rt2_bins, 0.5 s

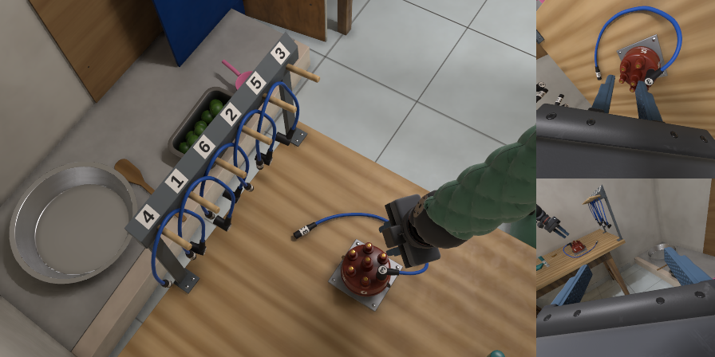R 594 -72 187, 39 92 -7, 92 -39 -10, 110. L 422 698 162, 35 3 -94, -78 57 -27, 33. Camera 282 1062 1198, 34 -29 -89, -78 -62 -10

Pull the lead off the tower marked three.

0 128 128 128 128 128 128 0 102 143 122 172 143 74 186
